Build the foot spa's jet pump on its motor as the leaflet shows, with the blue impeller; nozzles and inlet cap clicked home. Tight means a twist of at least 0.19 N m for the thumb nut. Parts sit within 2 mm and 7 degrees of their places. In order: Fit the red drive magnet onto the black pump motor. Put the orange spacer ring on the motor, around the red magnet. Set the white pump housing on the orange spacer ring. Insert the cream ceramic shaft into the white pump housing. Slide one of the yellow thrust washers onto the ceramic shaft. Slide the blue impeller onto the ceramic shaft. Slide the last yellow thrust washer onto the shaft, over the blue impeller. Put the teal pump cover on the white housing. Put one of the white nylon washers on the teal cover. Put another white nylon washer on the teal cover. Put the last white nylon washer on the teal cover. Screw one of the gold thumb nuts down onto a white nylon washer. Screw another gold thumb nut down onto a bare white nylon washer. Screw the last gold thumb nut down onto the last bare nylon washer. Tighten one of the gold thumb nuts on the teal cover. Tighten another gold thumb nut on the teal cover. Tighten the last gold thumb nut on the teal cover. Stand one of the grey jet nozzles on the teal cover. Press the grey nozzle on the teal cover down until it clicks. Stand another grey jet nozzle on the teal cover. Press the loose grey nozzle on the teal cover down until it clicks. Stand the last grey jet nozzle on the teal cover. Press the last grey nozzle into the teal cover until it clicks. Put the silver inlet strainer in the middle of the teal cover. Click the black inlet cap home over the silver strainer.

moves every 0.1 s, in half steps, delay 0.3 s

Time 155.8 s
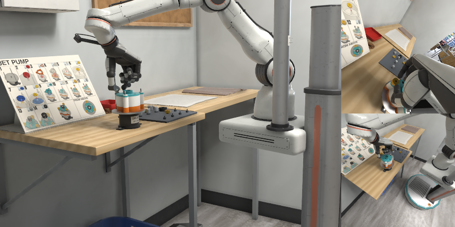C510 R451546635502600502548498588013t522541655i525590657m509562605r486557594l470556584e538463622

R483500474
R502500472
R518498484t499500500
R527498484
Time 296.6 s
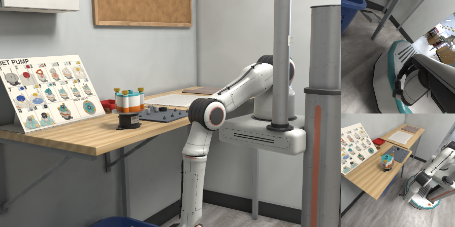C510 R536722600517598495548497588000t524554655i525584657m510564589r486560580l469559572e529558583

R499482502
hold
hold
hold
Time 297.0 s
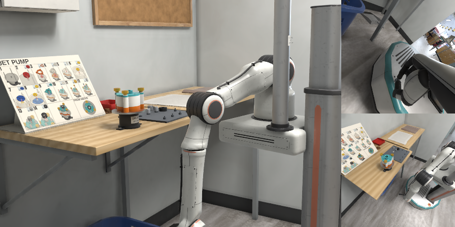C510 R536717600517598494548497588000t524554655i525584657m510564589r486560580l469559572e528552582

R500472500
R500440500
R501414498t500505497r500501499
R502398501
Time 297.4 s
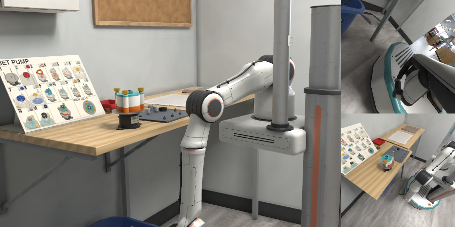C510 R536715600517598495548496588000t524554655i525584657m510564589r486560580l469559572e527550582

R500390500
R500390500
R500388500
R501390503
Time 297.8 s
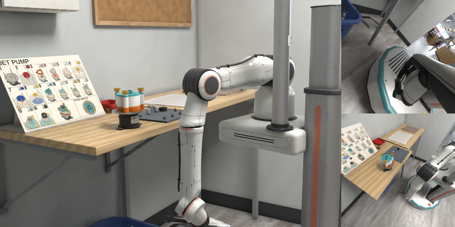C510 R536693600516598494548497588000t523554654i525584657m510564589r486561579l469560572e525528580

R497390501502500501500
R495390497
R491390496503500504500
R487388494505500504500
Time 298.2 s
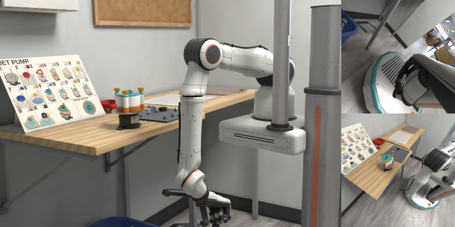C510 R536669600516599494548498588000t523554654i525584657m510564589r486561579l469560572e528504582

R487390494505500504500
R486390493504500506500
R486390493504498506500
R486392493504498506500
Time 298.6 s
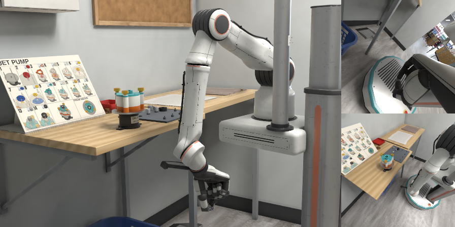C510 R533644599512599495548498588000t523554654i525584657m510564589r486561579l469560572e537482588

R486390491504500506500
R486390493504500506500
R486390493504500506500
R484392492504498506500
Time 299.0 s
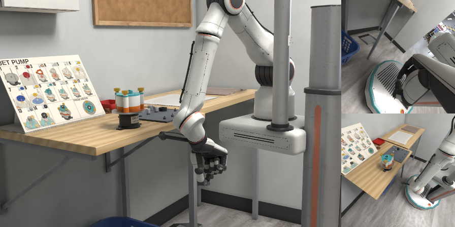C510 R530620597507600496547500588000t523554654i525584657m510564589r486561579l469560572e550463596

R477394492505496504500
R471396491505496504500
R464398487503494504500
R458398485504490502500
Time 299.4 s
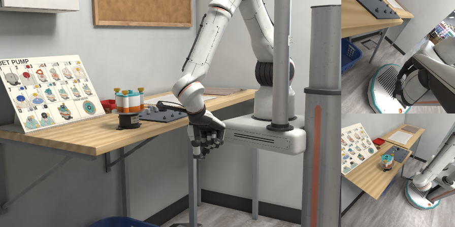C510 R525596596502600498546501589000t523554654i525584657m510564589r486561579l469560572e563451606

R452402484504488502500
R446406483502488501500
R444408483502486501500
R444408483502486501500
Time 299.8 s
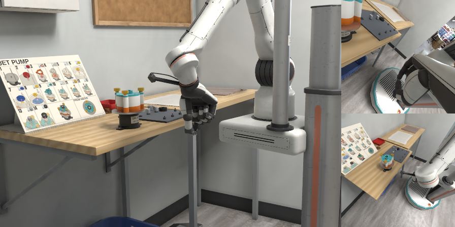C510 R516574593500600499539501592000t523554654i525584657m510564589r486561579l469560572e571446612

R444408483502486501500
R448416484502488501500
R461436488501490503500
R477460493501494503500
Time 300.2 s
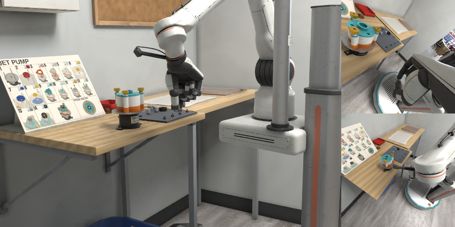C510 R504553589501600499529501596000t523554654i525584657m510564589r486561579l469560572e572445614

R488478497
R496492500
hold
hold
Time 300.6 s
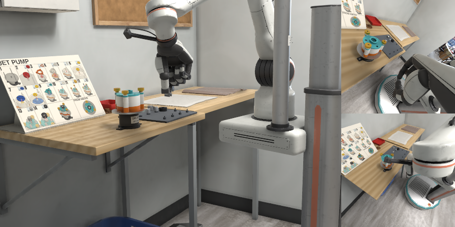C510 R498543587500600499524501597000t523554654i525584657m510564589r486561579l469560572e572446614

R487492500500486500500
R468488498501472498500
R445498499501456498500
R427516496501440498500
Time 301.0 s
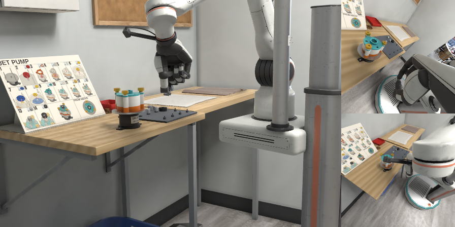C510 R496543587500600499520500598000t523554654i525584657m510564589r486561579l469560572e572446614

R422522497501436498500
R422522497500434500500
R422520497500434500500
R423520499500434500500
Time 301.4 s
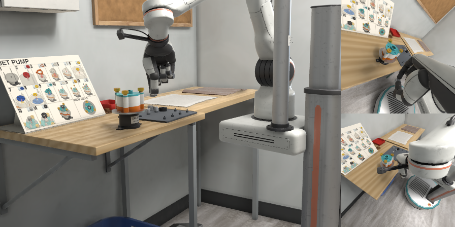C510 R482546586504600501479500598000t523554654i525584657m510564589r486561579l469560572e569447613

R424522502499434502500
R423522508500434504500
R428522513500436504500
R428522517501434503500
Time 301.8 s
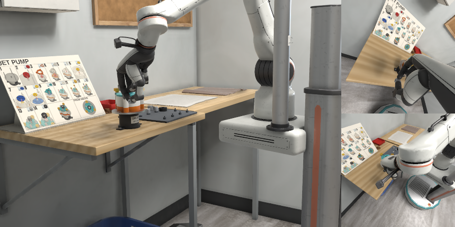C510 R464551586506600504434501575000t523554654i525584657m510564589r486561579l469560572e567447614

R430522522501434503500
R433520526500436504500
R443518528498444504500
R451516530498450504500
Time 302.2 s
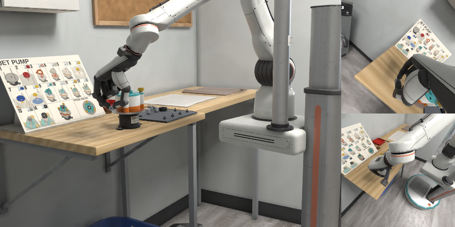C510 R448556589505600508406502533000t523554654i525584657m510564589r486561579l469560572e563448618

R456512528500456504500
R463510527500464504500
R469510523498470504500
R472508522498472504500
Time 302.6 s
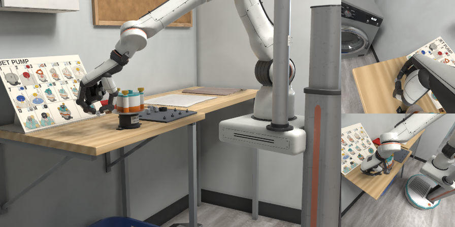C510 R436561595501599510400502493000t523554654i525584657m510564589r486561579l469560572e557450622

R471508524498470504500
R471508524499470502500
R474510523499472502500
R472510522499472502500
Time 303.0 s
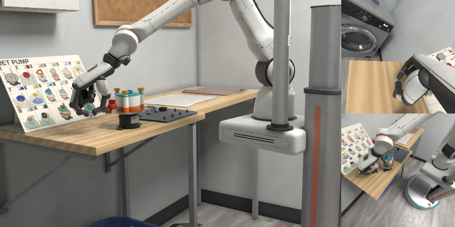C510 R429563599497599511405501470000t523554654i525584657m510564589r486561579l469560572e552453625

R472510522499472502500
R471512524497468501500
R465516528499462502500
R459522531499456502500
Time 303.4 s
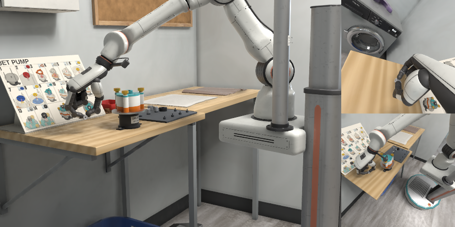C510 R422566604494599511414501450000t523554654i525584657m510564589r486561579l469560572e545457628

R466530526497464501500
R482542516497482501500
R495536506499494502500
R502518501499498502500
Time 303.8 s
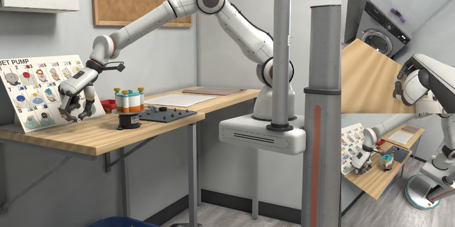C510 R414571610491599509432501427000t523554654i525584657m510564589r486561579l469560572e534466633

hold
hold
hold
hold
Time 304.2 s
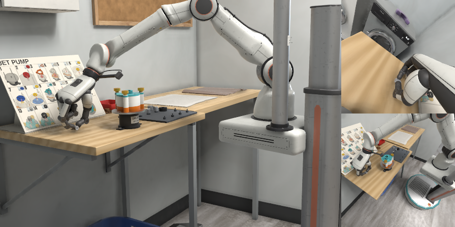C510 R413576610490599508435500424000t523554654i525584657m510564589r486561579l469560572e531469633

hold
R504496500
hold
R504496500
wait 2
R503502499
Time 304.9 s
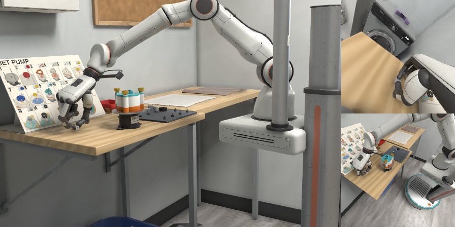C510 R413576610490599508434500425000t523554654i525584657m510564589r486561579l469560572e531468633

R503508499
R503508499
R502506501
hold
hold
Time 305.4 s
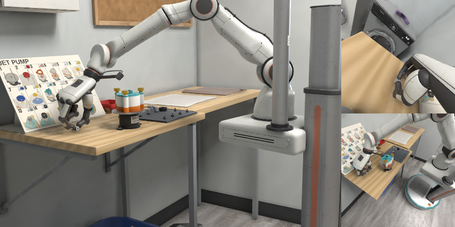C510 R413577610490599508434500425000t523554654i525584657m510564589r486561579l469560572e531469633

hold
Rt500502499i500498499
Rt500499500i500499500
Ri500501500
Rt500498500i500502500
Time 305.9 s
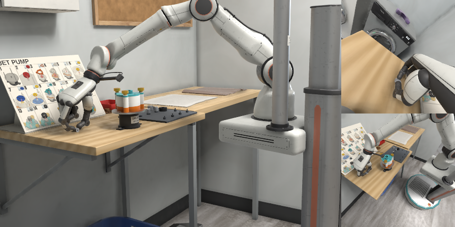C510 R413578610490599508434500425000t523554654i525584657m510564589r486561579l469560572e531469633

Rt500498500i500503500
Rt500492500i499506499m500498505r500498503l500499502
Rt501490500i499506499m500499508r500497509l501497507
Ri499503500m499499508r500499507l501498505
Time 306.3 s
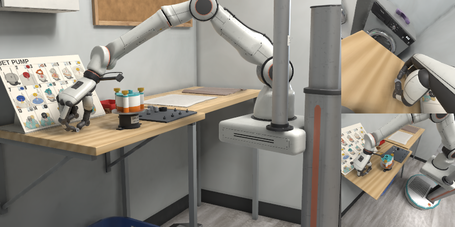C510 R413578610490599508434500425001t523552654i525586657m510564589r486561579l469560572e531469633

Ri500501500m499500509r500499504l501498507
Rm500499507r500500503l501499506
Rm500499505l501499506
Rm500500503r500500503l500500503
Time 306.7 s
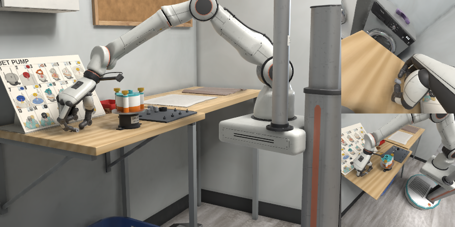C510 R413578610490599508434500425013t524543654i524592657m509563598r486558587l469557578e531469633

Rr500500503
Rr500500503
Rm500500501l501500500
Rr500499502
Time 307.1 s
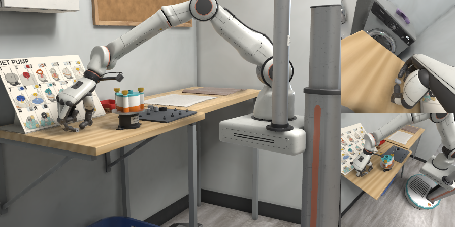C510 R413578610490599508434500425014t524542654i525592657m509562604r486558591l469556584e531469633

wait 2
R503488499
R503478499
R503462499
R502454501
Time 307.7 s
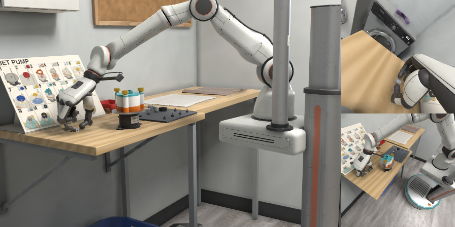C510 R413578610490599508434500425014t524542654i525592657m509562605r486557594l470556584e531469633

R502456501
R502466501
R504480500
hold
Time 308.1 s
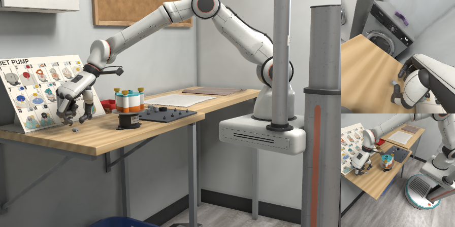C510 R413570610490599508434499425014t524542654i525592657m509562605r486557594l470556584e533466633

hold
hold
R500486500496514498500
R500478500495528496500
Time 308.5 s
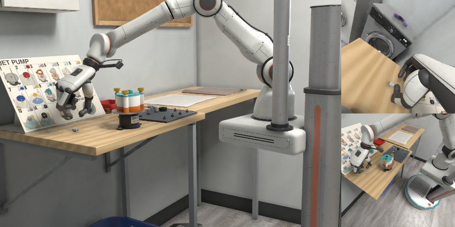C510 R413567610490599508434500425014t524542654i525592657m509562605r486557594l470556584e534466633

R502482501494542495500
R500494500491552496500
R500500500491552496500
R502500501491550496500
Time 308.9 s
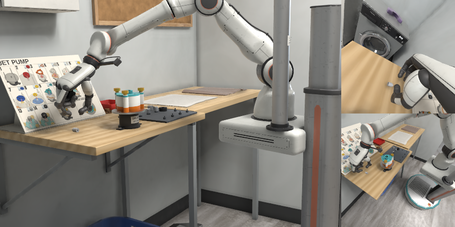C510 R413564610495600506421500439014t524542654i525592657m509562605r486557594l470556584e536463632

R502500501492548498500
R501498503493544501500
R502500501493542501500
R502500501491542500500
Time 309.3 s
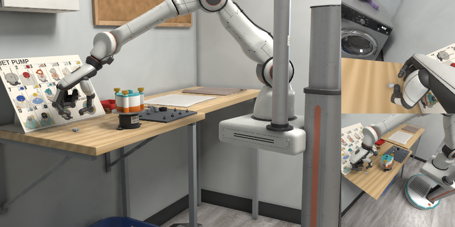C510 R413565610500600499403499474014t524542654i525592657m509562605r486557594l470556584e539461630

R504502502493542501500
R504500502493542501500
R504500500493542501500
R504500502495542502500
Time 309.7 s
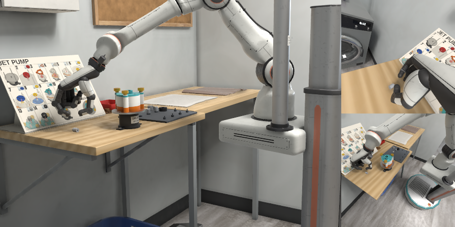C510 R413565611498600492400499507014t524542654i525592657m509562605r486557594l470556584e541459628

R504500502494544504500
R502500501493546506500
R504502502493552506500
R506504501492560507500
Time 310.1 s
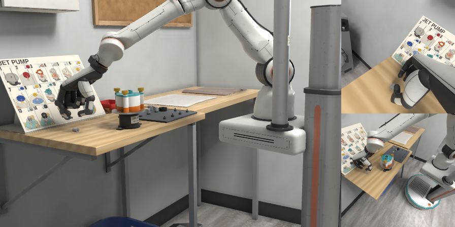C510 R413566610493599487408499539014t524542654i525592657m509562605r486557594l470556584e542459625

R507502499491564509500
R505502498493566510500
R505504498495566511500
R506506496497566512500
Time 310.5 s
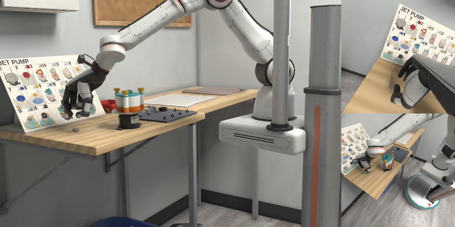C510 R413566610481597485434499575014t524542654i525592657m509562605r486557594l470556584e541460620

R506506496499566513500
R505506494499566513500
R505506494500566513500
R504506495503566512500
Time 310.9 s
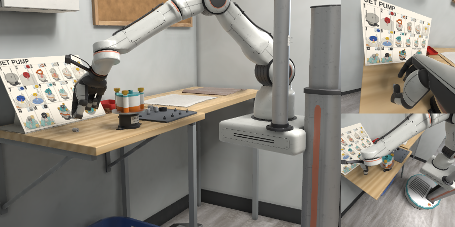C510 R413567610466594494478498598014t524542654i525592657m509562605r486557594l470556584e536467613

R504508495503562512500
R503508495504554511500
R503508495505548509500
R504516497504538506500
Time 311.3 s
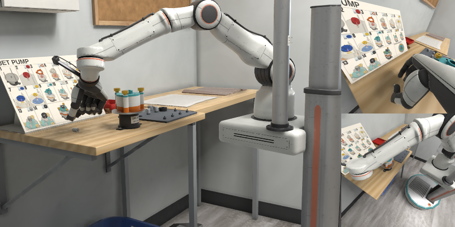C510 R413568610459590514528498596014t524542654i525592657m509562605r486557594l470556584e526482605

R503524499503526504500
R502518501501514503500
R504508502
R504500502
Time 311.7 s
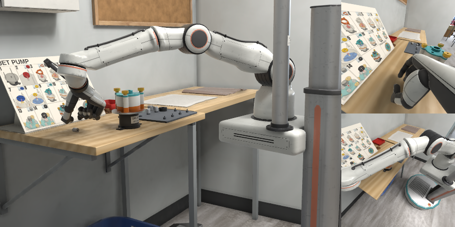C510 R413571610460587528554497584014t524542654i525592657m509562605r486557594l470556584e519502601

hold
hold
hold
hold
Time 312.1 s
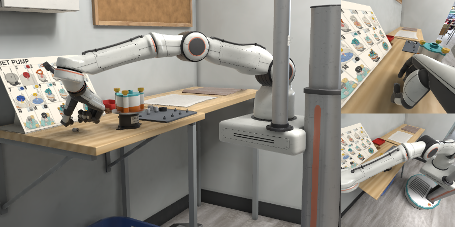C510 R413572610460587529556497583014t524542654i525592657m509562605r486557594l470556584e518504600

hold
R504500502
hold
R504498502
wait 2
R504510502
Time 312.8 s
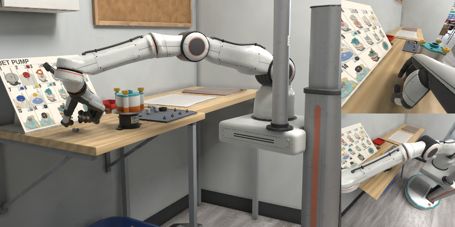C510 R413572610460587529556497583014t524542654i525592657m509562605r486557594l470556584e518504600

R504522502
R502524501
R502518501
R503514499
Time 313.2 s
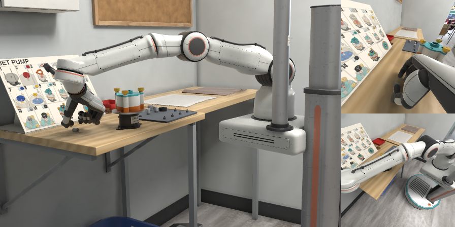C510 R413575610460587529556497583014t524542654i525592657m509562605r486557594l470556584e518504600

R504512502
R504506502
hold
Rt501500501
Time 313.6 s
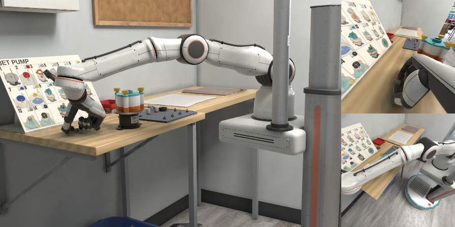C510 R413579610460587529556497583014t524542654i525592657m509562605r486557594l470556584e517506600

hold
Rt500502500i500497500
Rt500505500i500495500
hold
Ri501495500
Rt500502500i501495500
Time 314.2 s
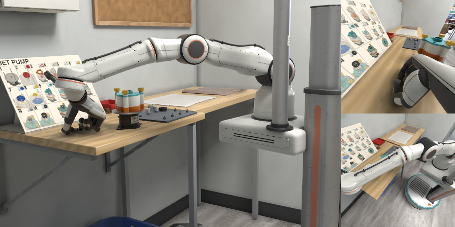C510 R413579610460587529556497583012t524543655i525591657m509562605r486557594l470556584e517506600

Rt500502500i501495500
Rt500503500i500495500
Rt500503500i500495500
Rt500500499i500499500
